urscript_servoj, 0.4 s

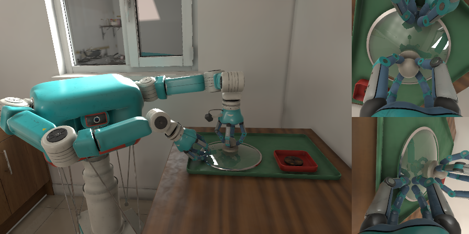R joints 92 2 -59 65 -113 52 -119, 506 251 26, 25 70 -67, 88 12 45, 13, tips 0 -13 123, 13 0 123, 0 13 123, -12 0 123. L joints 88 68 -62 86 -84 100 -109, 538 341 56, 0 1 -100, -84 -55 0, 33, tips 0 21 122, 26 0 122, 0 -25 123, -21 0 122. Torso joints 247. Base. Camera 1089 -251 433, -79 52 -33, 56 83 -4
servoj([1.6019, 0.0431, -1.0289, 1.1421, -1.9732, 0.9127, -2.0778]) # right
rq_move(229) # right
set_thumb([0.000, -0.013, 0.123]) # right
set_index([0.013, 0.000, 0.123]) # right
set_middle([0.000, 0.013, 0.123]) # right
set_ring([-0.012, 0.000, 0.123]) # right
servoj([1.5371, 1.1890, -1.0792, 1.4981, -1.4711, 1.7493, -1.9001]) # left
rq_move(189) # left
set_thumb([0.000, 0.021, 0.122]) # left
set_index([0.026, 0.000, 0.122]) # left
set_middle([0.000, -0.025, 0.123]) # left
set_ring([-0.021, 0.000, 0.122]) # left
set_torso([0.247])
set_base([0.000, 0.000, 0.0000])

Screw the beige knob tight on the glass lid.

servoj([1.5971, 0.0364, -1.0353, 1.1210, -1.9725, 0.9102, -2.0896]) # right
rq_move(217) # right
set_thumb([0.000, -0.019, 0.126]) # right
set_middle([0.000, 0.013, 0.124]) # right
set_ring([-0.032, 0.000, 0.129]) # right
servoj([1.5270, 1.1870, -1.0713, 1.5016, -1.4723, 1.7491, -2.0969]) # left
rq_move(219) # left
set_thumb([0.000, 0.001, 0.110]) # left
set_index([-0.008, 0.000, 0.103]) # left
set_middle([0.000, 0.008, 0.104]) # left
set_ring([0.008, 0.000, 0.105]) # left
set_base([0.000, 0.000, -0.0001])
